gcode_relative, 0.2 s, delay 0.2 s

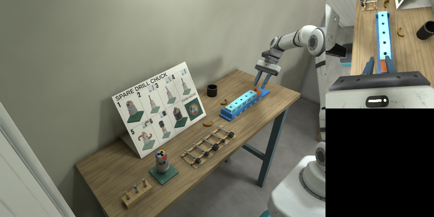R 522 -249 996, -3 60 -80, 100 4 -1, 32. Base. Camera 3 753 1690, 65 -45 -61, -63 -77 -9

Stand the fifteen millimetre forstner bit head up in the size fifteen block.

G91 G1 X-10.0 Y53.3 Z-2.2 A-7.7 B-1.0 C12.3 S32.3
